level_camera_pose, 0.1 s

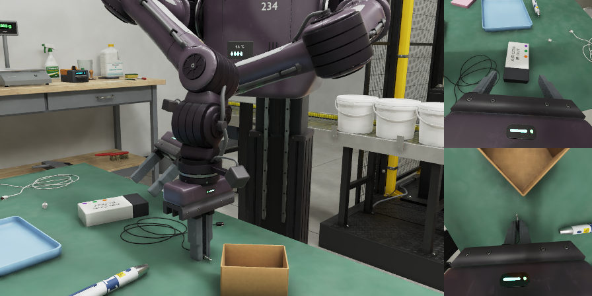R -33 320 648, 0 100 0, -70 0 -72, 7. L -156 274 862, -66 65 -39, -51 0 86, 91. Base. Camera 332, 0 23 97, 100 -1 0
R492580412500600500430500428007 L461569466434565461449500586091 B500500500

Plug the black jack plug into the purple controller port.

R492575412500600500430500428000
